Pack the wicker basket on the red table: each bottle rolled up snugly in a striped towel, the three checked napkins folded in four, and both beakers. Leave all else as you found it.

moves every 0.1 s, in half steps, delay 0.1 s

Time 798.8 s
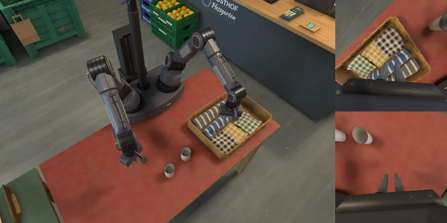C554 R456759361500600499444499417016e428658422 L575759420500600500401500517032e539664480

L420504457500532500540
L418502457500532500527
L420502457500532500500
L422504459500532500500
L420506459500532500500
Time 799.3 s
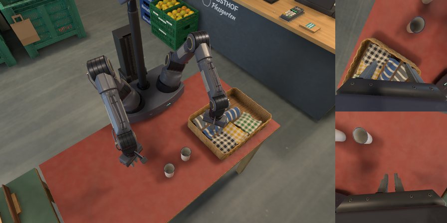C554 R456759361500600499444499417016e428658422 L553760407500600500412500547081e532666473

L424510459500532502500e471516469
L428516462500530502500
L434522464498526500500
L437526467498524500500
L445530472500522500500
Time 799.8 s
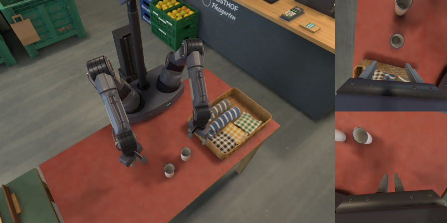C554 R456759361500600499444499417016e428658422 L533765396500600500428500570081e525671465

L456532477500518500500
L466534482498512500500
L475536487498508500500
L487530494
L492528497500502502500
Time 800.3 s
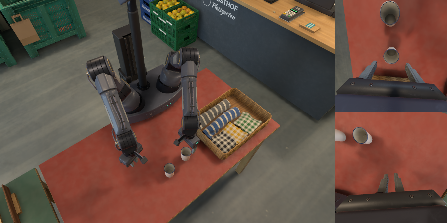C554 R456760361500600499444499417016e428658422 L523774390501600500438500578081e522676459

L498520500
L500512502
hold
hold
L500498502
